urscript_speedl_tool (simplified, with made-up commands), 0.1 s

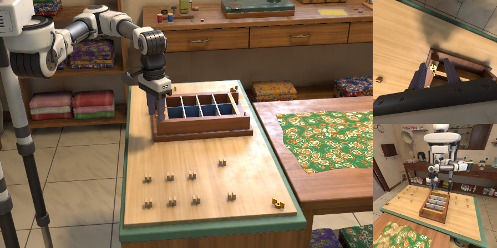R -107 640 1290, 0 100 0, -60 0 80, 39. Base. Camera 743, -1 46 89, 100 2 0

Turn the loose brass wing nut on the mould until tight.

speedl(in_tool([0.029, 0.036, 0.002, -0.01, -0.02, -0.50]), a=5)
rq_move(164)
set_base([0.000, 0.000, 0.00])
